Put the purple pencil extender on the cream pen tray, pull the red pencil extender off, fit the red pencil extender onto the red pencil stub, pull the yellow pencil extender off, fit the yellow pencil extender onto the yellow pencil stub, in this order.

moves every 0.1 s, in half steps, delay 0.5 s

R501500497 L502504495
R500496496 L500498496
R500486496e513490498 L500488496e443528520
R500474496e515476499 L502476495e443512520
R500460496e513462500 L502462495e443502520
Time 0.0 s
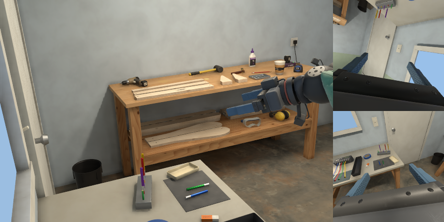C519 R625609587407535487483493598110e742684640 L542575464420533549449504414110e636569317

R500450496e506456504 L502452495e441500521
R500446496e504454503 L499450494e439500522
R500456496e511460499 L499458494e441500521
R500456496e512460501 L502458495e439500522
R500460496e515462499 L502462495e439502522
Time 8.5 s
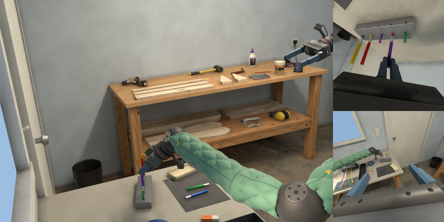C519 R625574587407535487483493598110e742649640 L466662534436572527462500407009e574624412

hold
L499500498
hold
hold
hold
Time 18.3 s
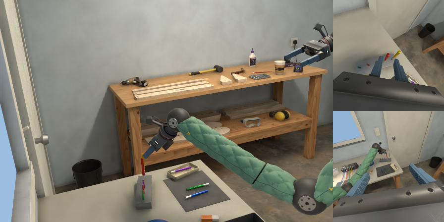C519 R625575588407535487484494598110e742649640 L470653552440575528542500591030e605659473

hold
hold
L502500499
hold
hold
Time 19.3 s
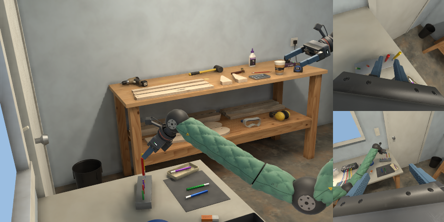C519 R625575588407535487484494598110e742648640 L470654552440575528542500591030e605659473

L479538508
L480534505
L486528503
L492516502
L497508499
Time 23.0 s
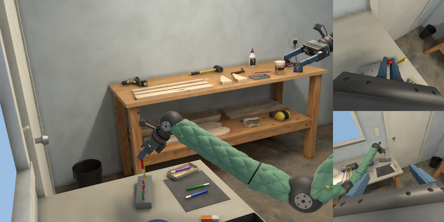C519 R625575588407535487484494598110e742648640 L464654545439574528542500591009e603658468

L499508498
L501504497500500500500
hold
hold
hold
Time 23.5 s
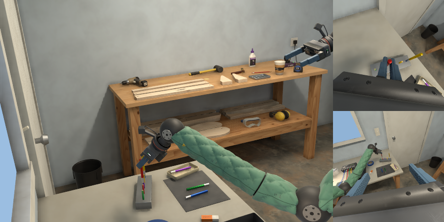C519 R625574588407535487484494598110e743648640 L465656535439574528542500591009e604661463

hold
hold
L501504497
L502508499
L502512499
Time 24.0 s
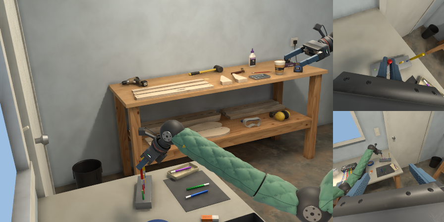C519 R625575588407535487484494598110e742648640 L464657535439574528542500591009e604661462

L501512497
L500512496
L501512497
L501512497
L501510497
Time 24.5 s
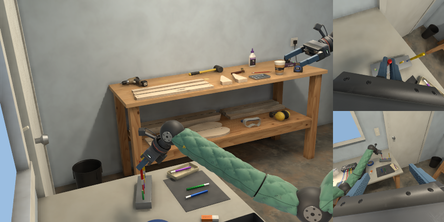C519 R625575588407535487484494598110e742648640 L465658535439574528542500591009e605662462

L501512497
L501514497
L501518497
L501516497
L501514497
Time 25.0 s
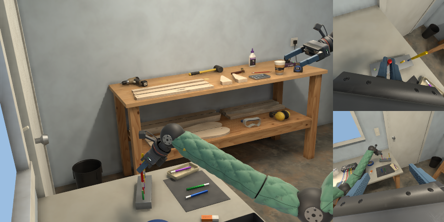C519 R625575588407535487484494598110e742648640 L465660535438574528542500591009e605662462

L501518497
L501522497
L499522498
hold
L501510497
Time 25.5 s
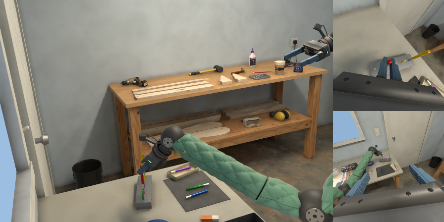C519 R625574588407535487484494598110e742648640 L465663535438573528542500591009e606663462

hold
hold
L501504497
L501500497
L501498497
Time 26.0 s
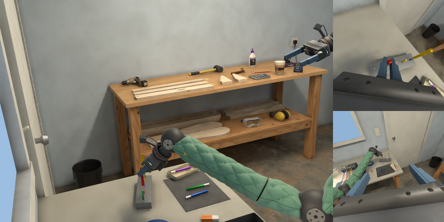C519 R625575588407535487484494598110e742648640 L465664535438573528542500591009e606663462

hold
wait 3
L501498497502500499510
L501498497502500499509
hold
hold
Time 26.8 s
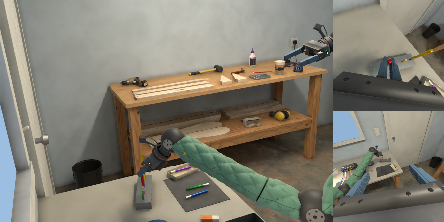C519 R625575588407535487484494598110e742648640 L464664535439574528542500591009e606663462

hold
hold
hold
hold
L506494495
L513482491
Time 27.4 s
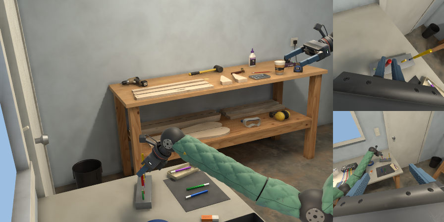C519 R625575588407535487484494598110e742648640 L464664535439574528542500591018e606663462

L524464490
L531452500
L531454529500502500500
L523466563500504500509
L511480584500504500500
L501492587500506500512
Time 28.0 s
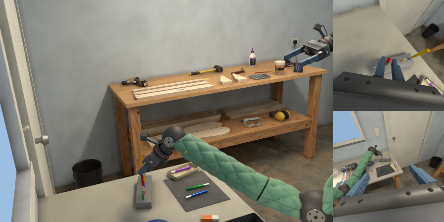C519 R625575588407535487484494598110e742648640 L468658534439574528542500591018e607664461

L499504581500506500500
L494508564500504500500
L495512543
L494510523
hold
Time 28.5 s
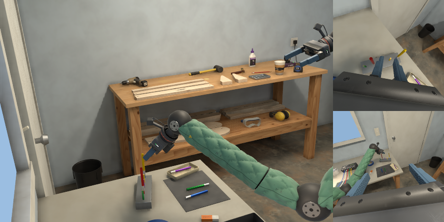C519 R625575588407535487484494598110e742648640 L472652553440574530545500589030e606660471

L498502496
hold
R500500491
hold
L500502500
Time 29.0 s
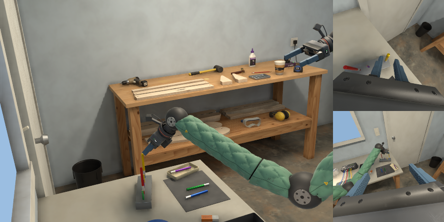C519 R625575588407535487484494598110e742648640 L470654562440574531546500589030e604657477

hold
L498502501
hold
hold
hold
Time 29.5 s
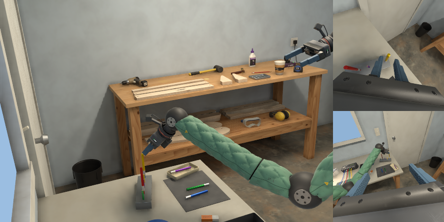C519 R625574588407535487484493598110e742648640 L470654562440574531546500589030e604656477

hold
L498506496
L495512498500500500489
L487522502
L481530507502500499494
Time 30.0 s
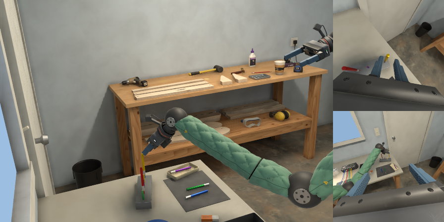C519 R625575588407535487484494598110e742648640 L470654562440574531546500589030e604656477

L480536510
L480536510
L487528505
L491516500
L496506497
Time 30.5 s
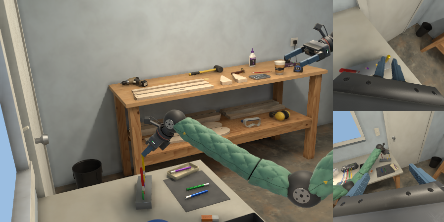C519 R625575588407535487484494598110e742648640 L467659563441574531546500589018e603655478

hold
L503500496500500500482
hold
L501500497
hold
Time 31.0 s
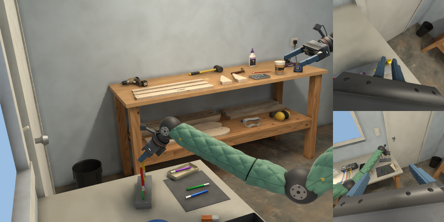C519 R625575588407535487484494598110e742648640 L464665565441574531546500589018e602653479

hold
L500500500
hold
hold
hold
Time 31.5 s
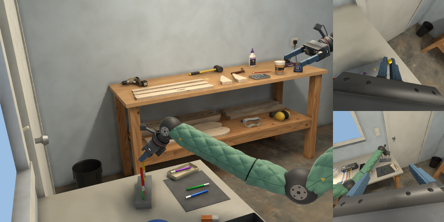C519 R625574588407535487484493598110e742648640 L464664565440574531546500589008e602654479

L501494497
L501484497
L501468497
L502454499
L504456498
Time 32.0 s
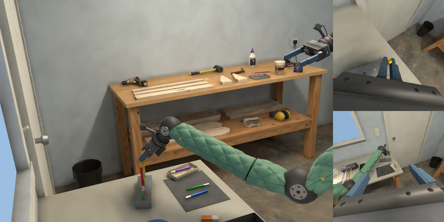C519 R625575588407535487484494598110e742648640 L464664565441574531546501589009e602653479

L503478496
L500492496
L498500496
hold
hold
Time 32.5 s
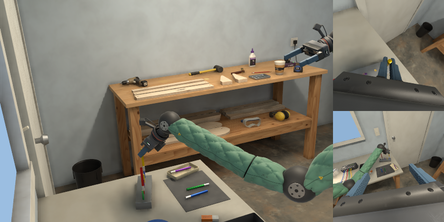C519 R625575588407535487484494599110e742648640 L464656565441574531547500588008e601652480

hold
hold
L502500495
hold
hold
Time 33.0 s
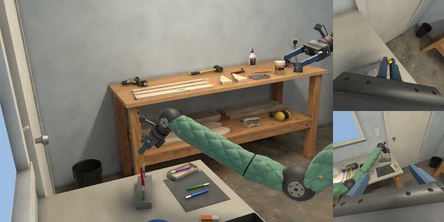C519 R625575588407535487484494598110e742648640 L464656565441574531547500589009e600651480

hold
L501494488
L502490477
L501494457
L501502444501500502500
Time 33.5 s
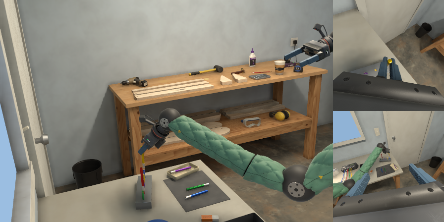C519 R625575588407535487484494598110e742648640 L464656565441574531547500589009e600652480

L500510455
L500518478
L501514493
hold
R497502499
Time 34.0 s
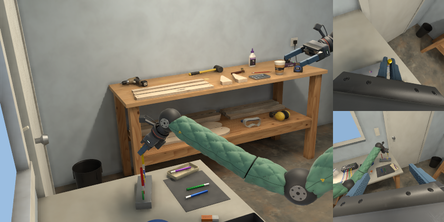C519 R625575588407535487484494598110e742648640 L464655556440574531547500589009e601654475

hold
hold
hold
hold
hold
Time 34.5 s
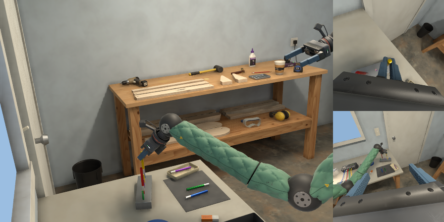C519 R625575588407535487484494598110e742648640 L464657554440574531546500589009e602656473

L502500495
L502500495
L500500496
hold
hold
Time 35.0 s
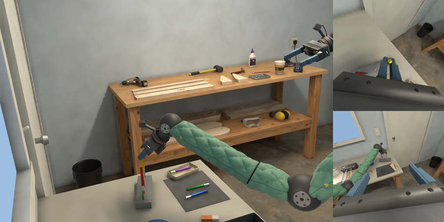C519 R625575588407535487484494598110e742648640 L464657554440574531546500589009e602656473

hold
L500502500
L500504500
L501508497
L500510496
L500510496
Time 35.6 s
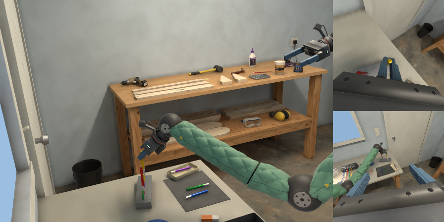C519 R625575588407535487484494598110e742648640 L464657554440574531547500589009e602656473

L501510497
L501514497
L501514497500500500500
L500512496
L500512496
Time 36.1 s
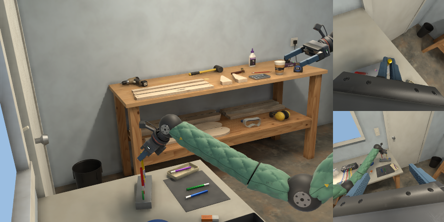C519 R625575588407535487484494598110e742648640 L464658555440574531547500589009e602656473

L500516496
L501518497
L501518497
L501516497
L500518496
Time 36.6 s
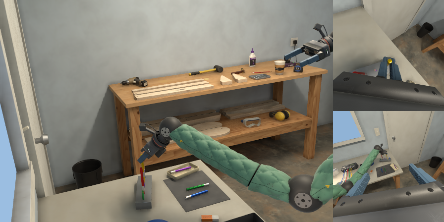C519 R625575588407535487484494598110e742648640 L464661555440573532547500588009e603657472

L500522496
L500522496
hold
hold
hold
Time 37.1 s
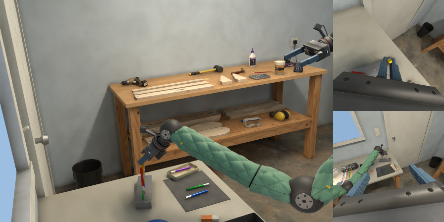C519 R625575588407535487484494598110e742648640 L464663555440573532547500588009e603657472

L500510496
L500506496
L500502496
L500498496
hold
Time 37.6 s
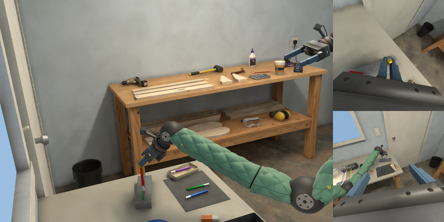C519 R625575588407535487484494598110e742648640 L464664555440573532547500588009e603658472

hold
L500498496
hold
hold
hold
hold
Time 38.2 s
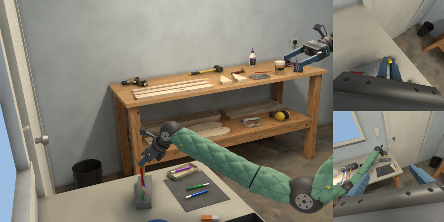C519 R625575588407535487484494598110e742648640 L464664555440574532547500588009e603657472

L503498496500500500500
hold
hold
hold
L503498496500500500510
hold
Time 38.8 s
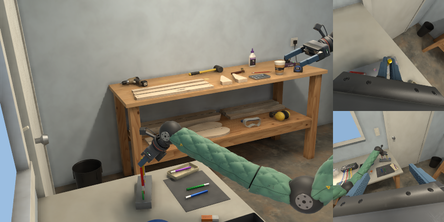C519 R625575588407535487484494598110e742648640 L464664555440574532547499588009e603658472

L503500496
hold
hold
L503498496
L506488495
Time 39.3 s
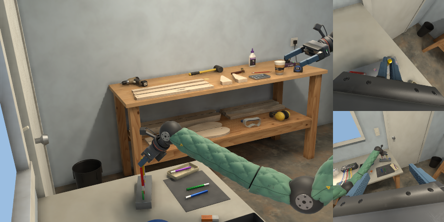C519 R625575588407535487484494598110e742648640 L464664554440573532547500588019e604658472

L515474490
L525460483
L539444476
L548432471500500500525
L554424468
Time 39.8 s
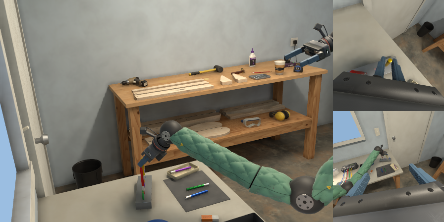C519 R625575588407535487484494598110e742648640 L465663554440574532547500588019e604658472

L553426467500500500532
L548434471
L540452477
L528468484
L517482489
